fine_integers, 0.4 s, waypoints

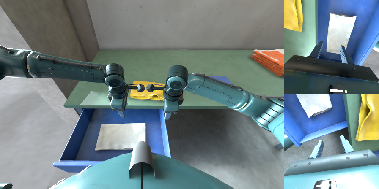R 417 -114 876, 12 -2 -99, 99 -9 12, 55. L 429 84 875, 12 -2 -99, -99 8 -12, 55. Base. Head 0 45. Camera 111 -1 1291, 71 0 -71, 0 -100 0
41719,-11421,87583,22511,20541,1105,5470,42948,8417,87529,-20733,22537,-1421,5546,0,0,0,-12,7870

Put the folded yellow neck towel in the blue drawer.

41720,-11366,87593,22458,20673,1035,5470,42949,8471,87519,-20855,22495,-1355,5546,0,-3877,9,-11,7858
